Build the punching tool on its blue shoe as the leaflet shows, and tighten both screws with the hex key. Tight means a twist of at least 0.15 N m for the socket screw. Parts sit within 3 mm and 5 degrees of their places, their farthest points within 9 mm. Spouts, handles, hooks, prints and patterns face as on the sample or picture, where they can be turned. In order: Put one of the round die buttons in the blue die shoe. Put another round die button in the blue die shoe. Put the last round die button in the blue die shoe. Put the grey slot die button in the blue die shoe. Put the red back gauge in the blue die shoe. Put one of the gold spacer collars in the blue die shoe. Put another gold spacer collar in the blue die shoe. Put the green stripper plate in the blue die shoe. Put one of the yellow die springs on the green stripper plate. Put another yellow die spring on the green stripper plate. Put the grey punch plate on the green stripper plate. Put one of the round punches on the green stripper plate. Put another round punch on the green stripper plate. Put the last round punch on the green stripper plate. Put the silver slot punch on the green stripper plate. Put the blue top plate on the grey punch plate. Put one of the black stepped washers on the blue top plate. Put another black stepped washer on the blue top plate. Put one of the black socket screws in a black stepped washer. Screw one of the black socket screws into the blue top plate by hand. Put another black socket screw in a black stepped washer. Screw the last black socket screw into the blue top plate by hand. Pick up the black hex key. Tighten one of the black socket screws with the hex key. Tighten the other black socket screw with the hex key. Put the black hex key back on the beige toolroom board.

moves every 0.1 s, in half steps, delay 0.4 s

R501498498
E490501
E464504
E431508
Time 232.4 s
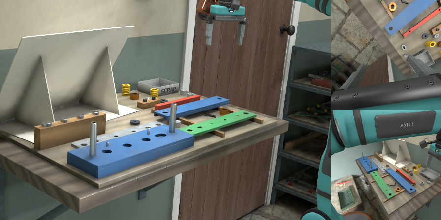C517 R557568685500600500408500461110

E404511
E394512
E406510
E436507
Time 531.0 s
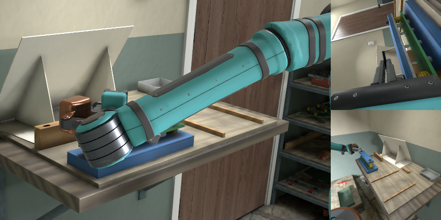C517 R481578522507500600500600500006

R502498501497494497500
R501498503497492498500
R502500504497492498500
hold
R504498500498498499500
R504498500498500503500
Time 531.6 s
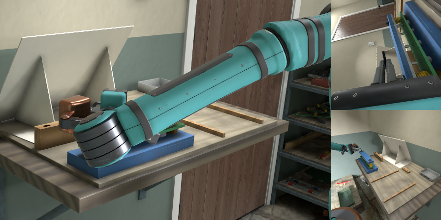C517 R481578522505501600501600499006

R504500500499500506500
R504498499499500508500
R506496500
R504492500
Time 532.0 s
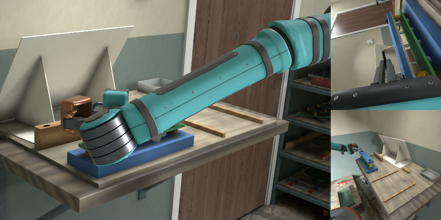C517 R481579522502503600502600497006

R504488500
R503484498501500497500
R502482499500498493500
R498484505501488490500
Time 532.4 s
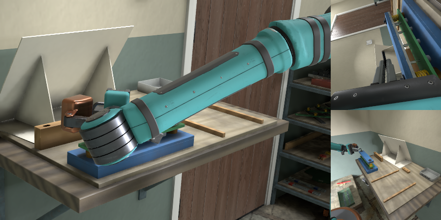C517 R481579523502503600498600497006

R497488510501476492500
R496492516502466494500
R495492517501460496500
R492494520501456494500
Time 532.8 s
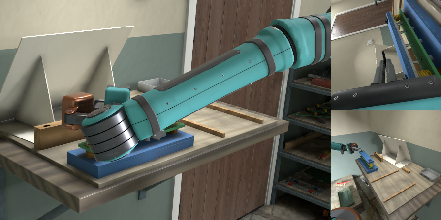C517 R481577523501503600500600497006

R491494519502456495500
R490494517503456495500
R489494515502456496500
R487494515502456496500
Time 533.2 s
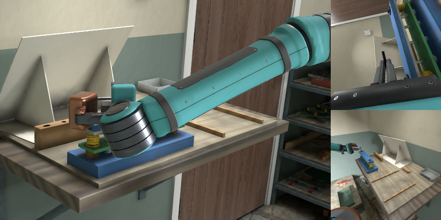C517 R480575526480502598505600499006

R488494514503456496500
R485496511503456497500
R485496512503454497500
R484494510504454497500
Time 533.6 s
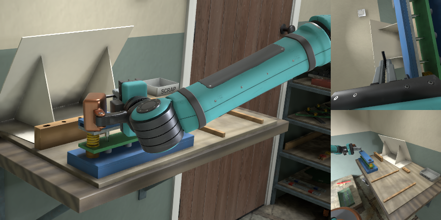C517 R478575529454502589509600502006

R485494510504456498500
R485494506504460498500
R486496504503466497500
R493496501503478497500
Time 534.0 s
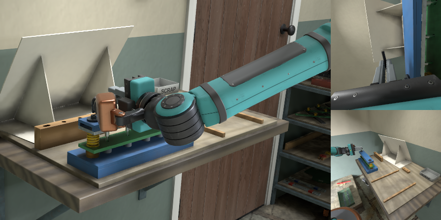C517 R474574532431502573510599507006

hold
hold
R503496500
hold
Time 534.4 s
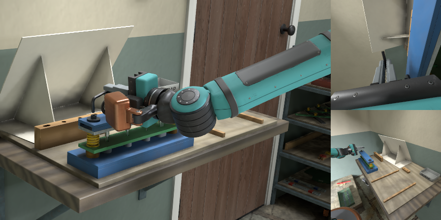C517 R471574533416502554509599511006

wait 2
R503500500497500500500
R504504502496498498500
R504504502
R504504502
R503502500
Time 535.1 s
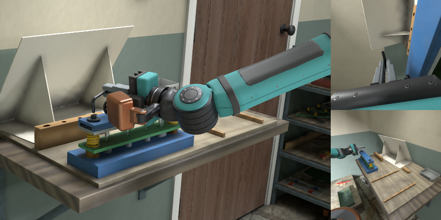C517 R471574533415502552510599512006

R501502499
R501500496
R501500496499500501500
R504504499494500503500
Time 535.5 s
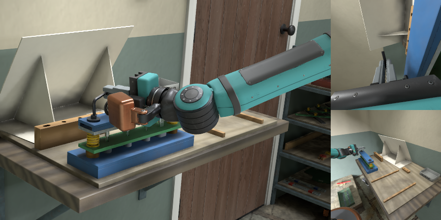C517 R471575533414504551510599510006

R506506503486500506500
R506508505482500508500
R506508505482500507500
R504506502490500504500
